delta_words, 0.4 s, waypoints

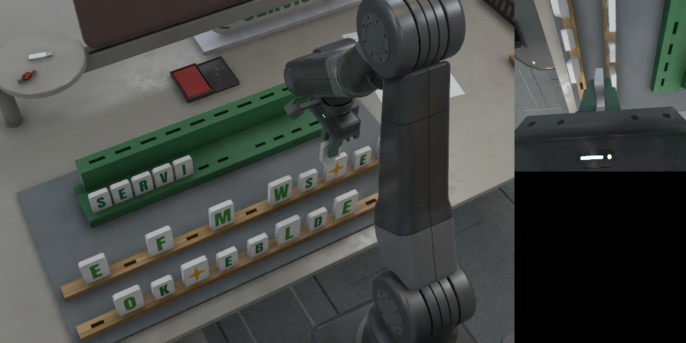R 144 1046 890, 1 100 0, -46 0 89, 11. Base. Camera 1223, 0 78 62, 100 0 0

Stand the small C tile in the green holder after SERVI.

R left 148 down 22 away 36 tipaway 0 close 11 B500500500
